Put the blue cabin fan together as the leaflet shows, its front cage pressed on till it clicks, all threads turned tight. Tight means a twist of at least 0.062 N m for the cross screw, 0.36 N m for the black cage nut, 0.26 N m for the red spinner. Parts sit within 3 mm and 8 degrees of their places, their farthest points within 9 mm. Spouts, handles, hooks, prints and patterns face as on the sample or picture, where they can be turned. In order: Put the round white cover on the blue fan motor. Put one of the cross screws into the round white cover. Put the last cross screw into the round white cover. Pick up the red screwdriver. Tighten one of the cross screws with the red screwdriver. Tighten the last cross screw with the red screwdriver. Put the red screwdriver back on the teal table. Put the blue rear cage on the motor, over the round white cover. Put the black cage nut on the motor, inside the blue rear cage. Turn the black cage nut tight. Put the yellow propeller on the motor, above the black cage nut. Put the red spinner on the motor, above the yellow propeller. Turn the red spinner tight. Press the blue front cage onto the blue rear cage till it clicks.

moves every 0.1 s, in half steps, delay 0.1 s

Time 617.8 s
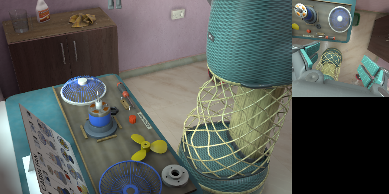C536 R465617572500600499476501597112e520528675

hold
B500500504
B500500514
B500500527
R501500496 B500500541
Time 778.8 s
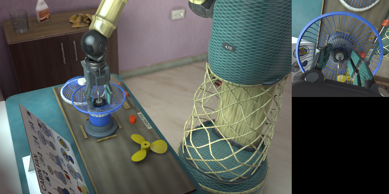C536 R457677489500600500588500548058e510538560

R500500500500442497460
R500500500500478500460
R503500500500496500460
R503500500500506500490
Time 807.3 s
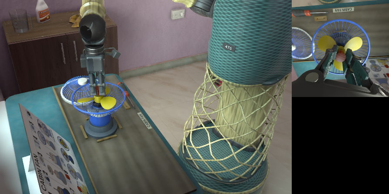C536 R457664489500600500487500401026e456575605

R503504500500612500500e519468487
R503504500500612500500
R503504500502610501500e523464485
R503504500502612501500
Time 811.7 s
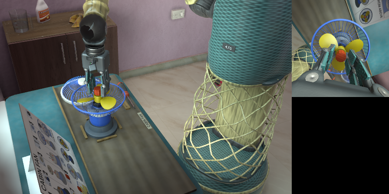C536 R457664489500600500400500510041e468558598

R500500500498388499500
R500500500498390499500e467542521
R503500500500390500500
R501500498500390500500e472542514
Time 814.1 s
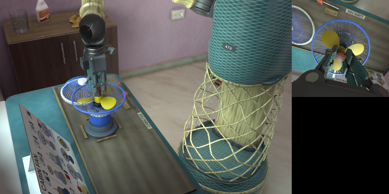C536 R456664489500600500535500406026e454579606

R504504498499608502500
R503504500500610500500e517470490
R504504498500610500500
R503504500500610500500e522466487
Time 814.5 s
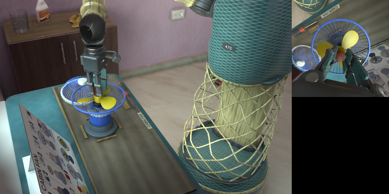C536 R456664489500600500457500410026e457572604

R504504498500610500500
R504504498502610501500e527462483
R504504498502612501500
R504504498500614500500e534458478
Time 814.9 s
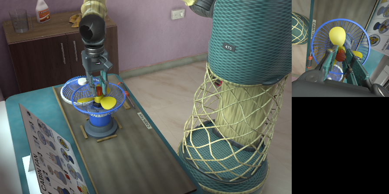C536 R456664489500600500405500469026e463564601

R503504500500616503500
R503504500502616501500e541454471
R504504498502616501500
R504504498502618501500e549454464
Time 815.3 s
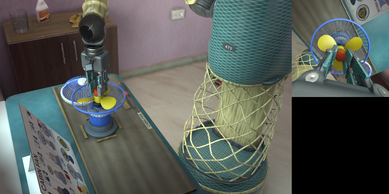C536 R456664489500600500414501551026e470554597

R504506498502620501500
R504506498502622501500e560454455
R504506498502622501500
R503506500502622501500e571460448
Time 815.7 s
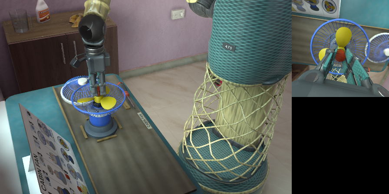C536 R456664489500600499485501599026e482545589

R504506498502622501500
R504506498502622501500e574468440
R504506498502622501500
R504506498502622501500e576478437
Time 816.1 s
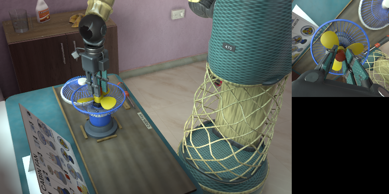C536 R456664489500600499568500574026e496537578

R504504498502622501500
R504504498502622501500e579490434
R503504500502614501500
R503504500502572501500
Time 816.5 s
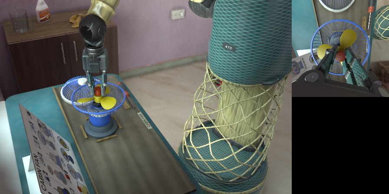C536 R457664489500600499599500484026e516532563

R504504498503528500500
hold
hold
R504502498500500500515
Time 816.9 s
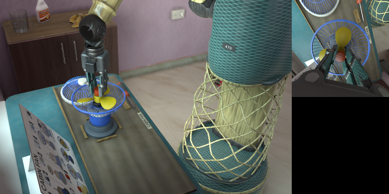C536 R457664489500600500596500472026e519533560

R504500498500492500500
R504500498501450498500e467502528
R500500500501404498500
R498500503500384500500e425508562
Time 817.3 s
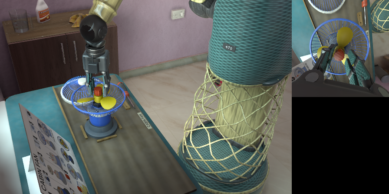C536 R457664488500600500600500496041e516533562

R499500502498380499500
R501498498500380497500
R501500498501380498500e423526558
R500500500500380500500
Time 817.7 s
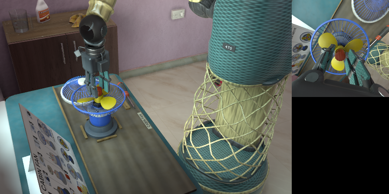C536 R457664489500600500565500576041e500535575

R500500500498380499500
R503500500500380497500e429540552
R501500498501380498500
R500502500500380500500e435548544
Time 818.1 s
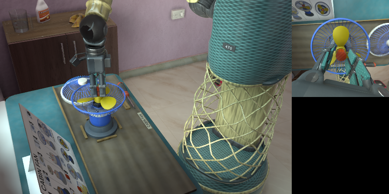C536 R457664489500600500481500598041e485542586

R500500500498380499500
R502500501500382497500e446550537
R500500500501384498500e452548532
R501500498500386500500
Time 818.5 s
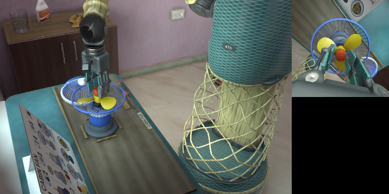C536 R457664489500600500412500548041e472553595

R503500500500386500500e459546525
R503500500500388500500
R500502500501388498500e466544520
R500500500501390498500
